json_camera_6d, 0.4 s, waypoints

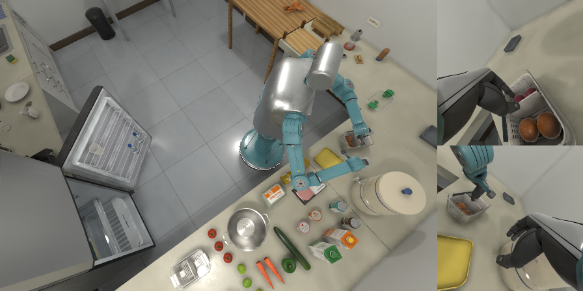R 834 118 1137, 19 32 93, 96 -25 -11, 49, tips 15 15 124, 21 79 125, 4 79 125. L 994 -61 1312, 15 30 94, -95 31 6, 5, tips 15 -32 124, 15 -62 126, 7 -43 73. Base. Camera 1974, -6 -36 -93
{"right": {"position": [0.834, 0.118, 1.137], "rotation": [-0.200, -0.912, 0.359, 0.961, -0.255, -0.110], "gripper": 0.049, "thumb": [0.015, 0.015, 0.124], "index": [0.021, 0.079, 0.125], "middle": [0.004, 0.079, 0.125]}, "left": {"position": [0.994, -0.061, 1.312], "rotation": [0.270, 0.904, -0.331, -0.950, 0.306, 0.060], "gripper": 0.005, "thumb": [0.015, -0.032, 0.124], "index": [0.015, -0.062, 0.126], "middle": [0.007, -0.043, 0.073]}, "base": [0.000, 0.000, 0.000]}

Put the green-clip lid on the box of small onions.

{"right": {"position": [0.833, 0.118, 1.137], "rotation": [-0.200, -0.912, 0.359, 0.961, -0.254, -0.110], "gripper": 0.049, "thumb": [0.015, 0.014, 0.124], "index": [0.021, 0.078, 0.125], "middle": [0.004, 0.079, 0.125]}, "left": {"position": [0.991, -0.077, 1.272], "rotation": [0.270, 0.905, -0.328, -0.950, 0.305, 0.059], "gripper": 0.006, "thumb": [0.015, -0.032, 0.124], "index": [0.015, -0.062, 0.126], "middle": [0.007, -0.043, 0.074]}, "base": [0.000, 0.000, 0.000]}
